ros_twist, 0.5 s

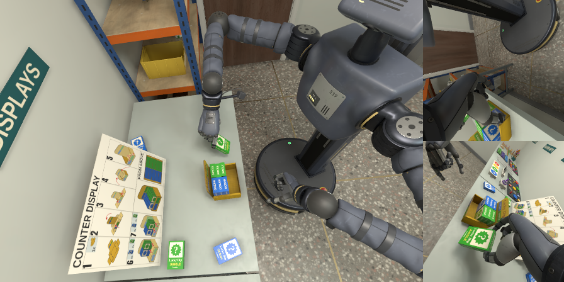R 501 -86 139, 6 -3 -100, 50 87 0, 34, tips 15 13 124, 15 80 125, 6 45 63, -10 42 56, -22 42 51. L 384 178 69, 64 -29 -71, 69 63 36, 43, tips 15 -7 124, 15 -86 126, 6 -43 74, -10 -40 66, -22 -39 59. Base. Camera 595 310 829, -10 -49 -87, -92 37 -11

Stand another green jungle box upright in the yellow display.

right_twist: {linear: {x: -0.033, y: 0.139, z: 0.046}, angular: {x: -0.30, y: -0.60, z: 0.22}}
right_gripper: {position: 0.019}
right_thumb: {thumb_x: 0.000, thumb_y: 0.000, thumb_z: 0.000}
right_index: {index_x: 0.000, index_y: 0.000, index_z: 0.000}
right_middle: {middle_x: 0.000, middle_y: 0.000, middle_z: 0.000}
right_ring: {ring_x: 0.000, ring_y: 0.000, ring_z: 0.000}
right_little: {little_x: 0.000, little_y: 0.000, little_z: 0.000}
left_twist: {linear: {x: 0.000, y: 0.000, z: 0.000}, angular: {x: 0.00, y: 0.00, z: 0.00}}
left_gripper: {position: 0.043}
left_thumb: {thumb_x: 0.000, thumb_y: 0.000, thumb_z: 0.000}
left_index: {index_x: 0.000, index_y: 0.000, index_z: 0.000}
left_middle: {middle_x: 0.000, middle_y: 0.000, middle_z: 0.000}
left_ring: {ring_x: 0.000, ring_y: 0.000, ring_z: 0.000}
left_little: {little_x: 0.000, little_y: 0.000, little_z: 0.000}
cmd_vel: {linear: {x: 0.000, y: 0.000}, angular: {z: 0.000}}
